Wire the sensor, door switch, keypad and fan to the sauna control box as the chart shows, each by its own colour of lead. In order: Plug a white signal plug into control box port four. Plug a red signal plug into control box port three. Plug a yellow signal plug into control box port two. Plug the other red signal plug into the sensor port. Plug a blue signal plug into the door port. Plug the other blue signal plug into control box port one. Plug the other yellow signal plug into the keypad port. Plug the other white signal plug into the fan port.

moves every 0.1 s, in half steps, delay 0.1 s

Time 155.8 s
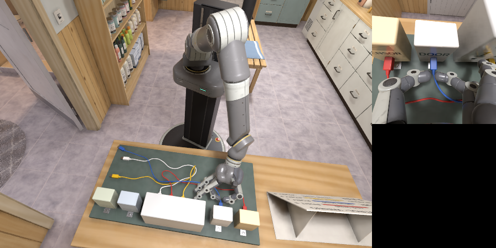C551 R546708316481580443402490520010t500480658i530612667m500514659r470611667e532563388

Ri500505495
Ri500508493r500504497
Ri500504496r500502498
hold
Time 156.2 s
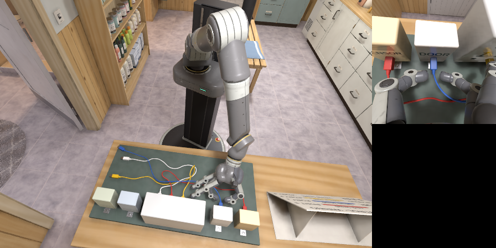C551 R546708316481580443402490520024t500476658i530622659m500523660r470623658e532563388

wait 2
R499500502
R501498503
R501496503
R501492503
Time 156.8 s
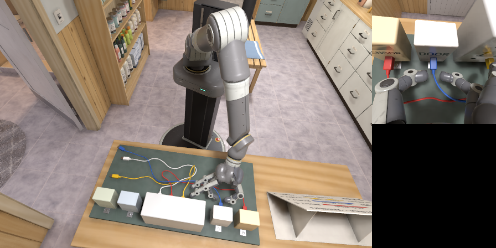C551 R546708317481580443402490520024t500475658i530625657m500523660r470624657e532563388

R502482504
R515460510
R528442519500502500500
R532428531500508500500e515448549
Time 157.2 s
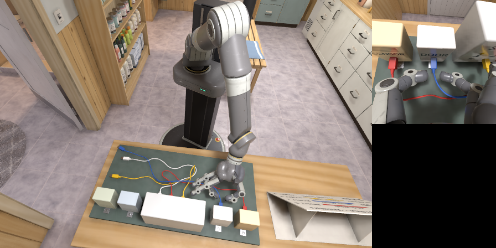C551 R548703318481580443402490520024t500475658i530625657m500523660r470624657e533559391

R517426543501516503500e514448553
R462444549495530504500
R411468553492544504500
R386480550491550503500
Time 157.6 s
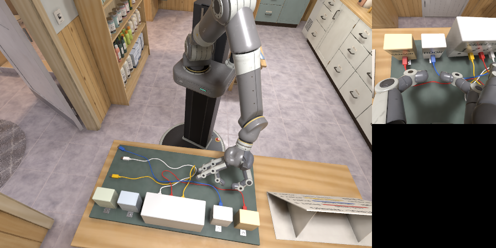C551 R548688326473578444406490532024t500475658i530625657m500523660r470624657e536548402

R383484551492552504500
R382488552495554504500
R383492551495556504500
R380496548498558503500
